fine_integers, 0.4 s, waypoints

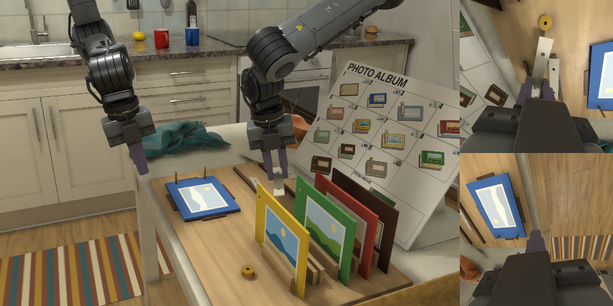R 307 -38 907, -7 20 -98, 33 -92 -21, 0. L 293 253 885, -5 20 -98, -12 -97 -20, 21. Base. Camera 1111 113 1283, -92 4 -40, 4 100 1
30738,-3829,90664,-28932,-4949,460,0,29295,25304,88488,-29347,1646,932,2093,0,0,0

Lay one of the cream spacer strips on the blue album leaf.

30781,-3895,90678,-28939,-4947,453,0,26597,17730,89140,-28882,9002,656,11,6,-17,1
